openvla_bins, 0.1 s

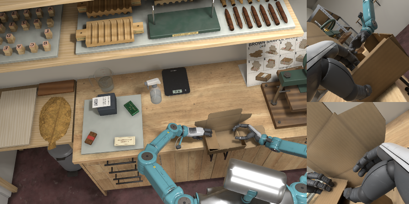R 472 179 1727, -98 19 9, -11 -83 55, 38, tips 15 20 124, 21 73 125, 4 73 126. L 299 203 1759, 57 35 75, -82 35 45, 44, tips 16 -22 124, 21 -82 125, 4 -81 125. Base. Camera 1676, -8 -53 -84

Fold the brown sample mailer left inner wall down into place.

128 128 128 129 128 128 96 128 128 128 128 128 128 128 128 128 128 129 129 125 119 135 124 128 126 128 128 127 128 128 128 128 128 128 128
